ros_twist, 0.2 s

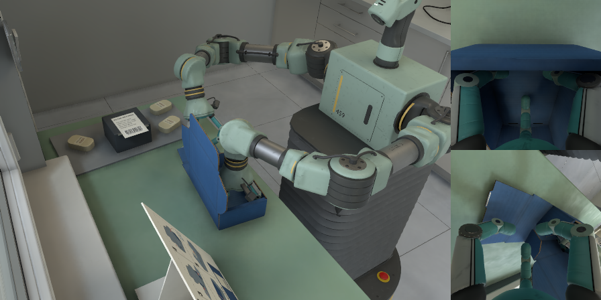R 464 -225 45, 6 51 -86, 10 85 52, 37, tips 0 -26 132, 23 13 132, -23 13 132. L 504 -1 12, 0 0 -100, 92 39 0, 63, tips 0 40 141, 34 -20 141, -34 -20 141. Base. Camera 955 638 839, -43 -65 -63, -85 52 4

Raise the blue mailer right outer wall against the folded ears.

right_twist: {linear: {x: 0.002, y: -0.003, z: -0.069}, angular: {x: -0.59, y: 0.08, z: 0.01}}
right_gripper: {position: 0.037}
right_thumb: {thumb_x: 0.000, thumb_y: 0.000, thumb_z: 0.000}
right_index: {index_x: 0.000, index_y: 0.000, index_z: 0.000}
right_middle: {middle_x: 0.000, middle_y: 0.000, middle_z: 0.000}
left_twist: {linear: {x: 0.000, y: 0.000, z: 0.000}, angular: {x: 0.00, y: 0.00, z: 0.00}}
left_gripper: {position: 0.072}
left_thumb: {thumb_x: 0.000, thumb_y: 0.000, thumb_z: 0.000}
left_index: {index_x: 0.000, index_y: 0.000, index_z: 0.000}
left_middle: {middle_x: 0.000, middle_y: 0.000, middle_z: 0.000}
cmd_vel: {linear: {x: 0.000, y: 0.000}, angular: {z: 0.00}}
